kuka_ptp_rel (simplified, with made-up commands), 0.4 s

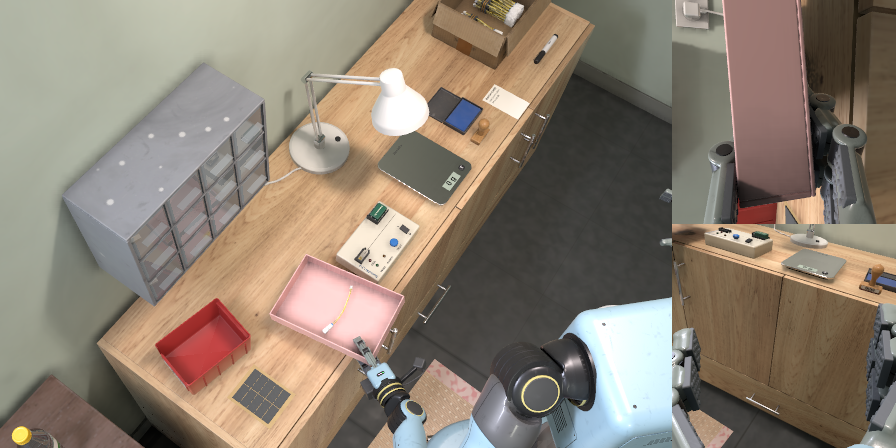R joints 15 36 53 -58 90 -116, 472 -356 151, 35 93 -7, 93 -34 17, 104. L joints -46 31 109 92 28 40, 297 439 67, 92 27 -29, -25 -20 -95, 2. Torso joints 516. Camera -282 667 1720, 47 -12 -87, -17 -98 4

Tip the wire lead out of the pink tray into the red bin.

L: PTP_REL {A1 5.23, A2 7.83, A3 11.01, A4 40.87, A5 14.48, A6 -17.21}
L: GRIP(0.2)
